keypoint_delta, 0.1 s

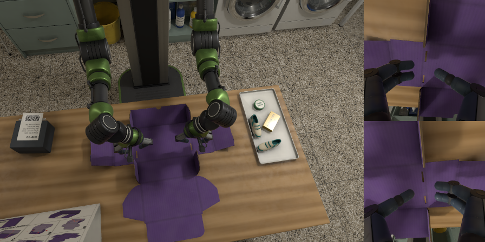R -131 955 320, 0 100 1, -99 0 -16, 36, tips 0 -27 129, 12 26 131, -12 26 130. L 98 954 356, 0 100 1, -99 0 -16, 35, tips 0 27 129, 12 -26 131, -12 -25 130. Base. Camera 1010, 5 91 42, 100 -6 0

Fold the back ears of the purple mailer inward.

R501491491504500499495500498t500500500i500500500m500500501 L501492491497499498506499500t500500499i500500500m500500500 B500500500
